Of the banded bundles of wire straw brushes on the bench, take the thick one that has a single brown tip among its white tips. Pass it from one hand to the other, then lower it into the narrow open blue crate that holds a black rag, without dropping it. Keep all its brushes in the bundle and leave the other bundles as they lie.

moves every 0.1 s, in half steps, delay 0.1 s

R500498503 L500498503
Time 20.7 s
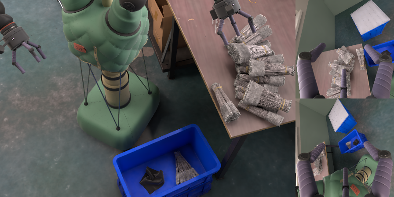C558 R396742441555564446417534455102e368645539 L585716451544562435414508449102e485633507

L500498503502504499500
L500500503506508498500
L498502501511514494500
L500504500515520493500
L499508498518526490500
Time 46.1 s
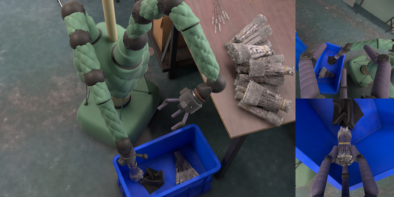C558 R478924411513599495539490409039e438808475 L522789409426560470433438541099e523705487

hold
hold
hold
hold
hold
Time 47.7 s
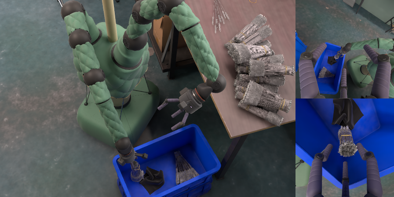C558 R478922411513599494539489409069e438807475 L522789409426560470433438541099e523705487

R503434500
R503416500
R502402499
R501396502
R500396503
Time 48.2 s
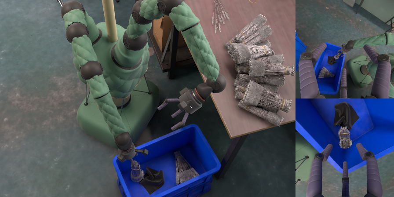C558 R479908410513599494539489409069e437792473 L522789409426560470433438541099e523705487

R500404503
R498414501
R500428503
R500446503
R500468500
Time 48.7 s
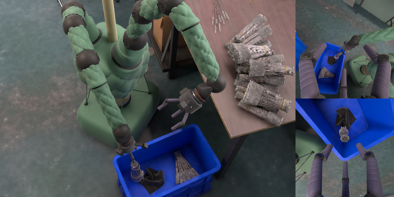C558 R479888411514599494539489409069e436774473 L522789409426560470433438541099e523705487

hold
R498494501
hold
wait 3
R500498500
hold
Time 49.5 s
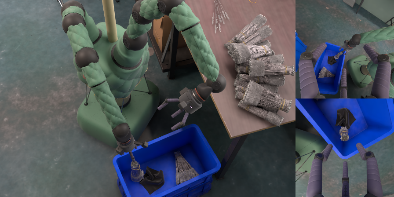C558 R479886411513599494539489409069e435771473 L522789409426560470433438541099e523705487

hold
hold
hold
hold
hold
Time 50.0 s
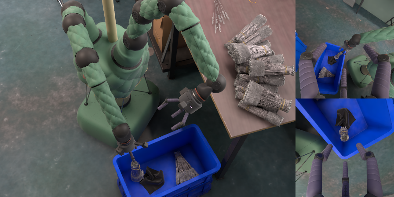C558 R479886410513599494539489409069e435771473 L522789409426560470433438541099e523705487

hold
hold
hold
hold
hold
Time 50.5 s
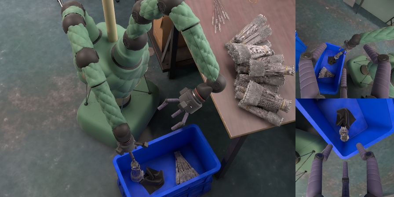C558 R479886410513599494539489409069e435771473 L522789409426560470433438541099e523705487

done
